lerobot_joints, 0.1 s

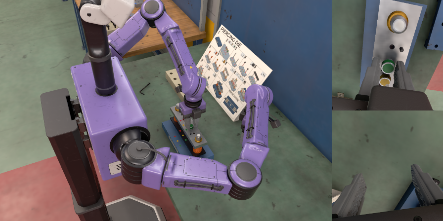R joints 84 36 97 91 -57 -115 -34, 540 -140 153, 0 0 -100, -81 -59 0, 72. L joints 121 16 63 117 -49 -73 21, 360 -2 151, 1 -1 -100, -100 -3 -1, 25. Torso joints 812. Base. Camera -37 -735 1077, 26 65 -71, 93 -37 -1
{"right_j1.pos": 83.9, "right_j2.pos": 36.0, "right_j3.pos": 97.1, "right_j4.pos": 90.7, "right_j5.pos": -57.2, "right_j6.pos": -114.7, "right_j7.pos": -34.0, "right_grip.pos": 77, "left_j1.pos": 120.6, "left_j2.pos": 16.3, "left_j3.pos": 63.2, "left_j4.pos": 116.8, "left_j5.pos": -49.1, "left_j6.pos": -73.5, "left_j7.pos": 20.5, "left_grip.pos": 26, "t1.pos": 812.0, "forward.pos": 0.0, "left.pos": 0.0, "turn_left.pos": 0.0}

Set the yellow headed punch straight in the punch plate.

{"right_j1.pos": 83.9, "right_j2.pos": 35.9, "right_j3.pos": 97.1, "right_j4.pos": 90.7, "right_j5.pos": -57.2, "right_j6.pos": -114.7, "right_j7.pos": -33.9, "right_grip.pos": 77, "left_j1.pos": 120.8, "left_j2.pos": 15.7, "left_j3.pos": 63.3, "left_j4.pos": 116.2, "left_j5.pos": -48.1, "left_j6.pos": -74.2, "left_j7.pos": 20.4, "left_grip.pos": 26, "t1.pos": 812.0, "forward.pos": -0.1, "left.pos": 0.0, "turn_left.pos": 0.0}
